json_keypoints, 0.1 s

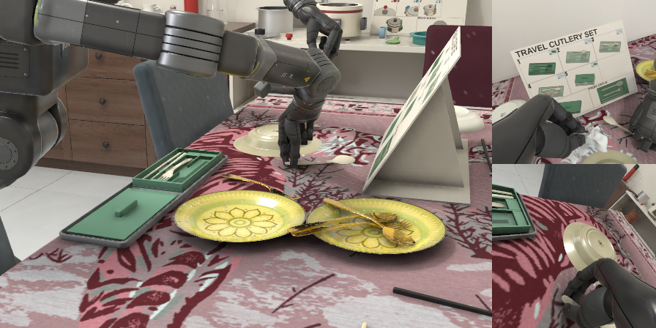R 532 6 766, 2 -5 -100, -28 96 -5, 8, tips 15 34 125, 24 57 126, 6 57 125, -10 40 66, -22 39 60. L 601 184 939, -13 -41 -90, -95 30 0, 0, tips 19 -41 125, 25 -52 126, 6 -43 124, -11 -43 56, -22 -42 51. Base. Camera 479 -1302 1197, -3 95 -32, 100 3 -1
{"right": {"points": [529.6, 11.9, 885.7, 535.7, -7.0, 766.5, 527.8, 19.7, 765.2], "thumb": [15.3, 34.2, 124.6], "index": [24.4, 56.8, 126.1], "middle": [6.3, 57.4, 125.5], "ring": [-9.9, 40.3, 66.2], "little": [-21.7, 38.8, 59.9]}, "left": {"points": [616.0, 233.3, 1046.8, 591.0, 186.9, 938.6, 610.1, 180.9, 938.6], "thumb": [19.0, -40.8, 125.0], "index": [25.1, -52.1, 126.3], "middle": [5.8, -42.9, 123.8], "ring": [-10.5, -42.8, 56.3], "little": [-21.7, -41.9, 51.2]}, "base": [0.0, 0.0, 0.000]}

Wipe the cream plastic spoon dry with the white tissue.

{"right": {"points": [529.5, 11.0, 883.5, 534.8, -5.8, 764.3, 528.5, 15.8, 763.1], "thumb": [15.3, 36.7, 123.9], "index": [23.7, 51.6, 125.4], "middle": [6.3, 53.6, 125.3], "ring": [-10.5, 40.4, 65.8], "little": [-21.5, 38.9, 59.8]}, "left": {"points": [616.1, 233.0, 1046.9, 591.1, 186.6, 938.6, 610.2, 180.6, 938.6], "thumb": [16.2, -51.4, 122.0], "index": [22.1, -43.3, 123.4], "middle": [6.2, -42.3, 123.3], "ring": [-10.0, -43.3, 56.4], "little": [-21.9, -41.9, 51.5]}, "base": [0.0, -0.1, 0.000]}
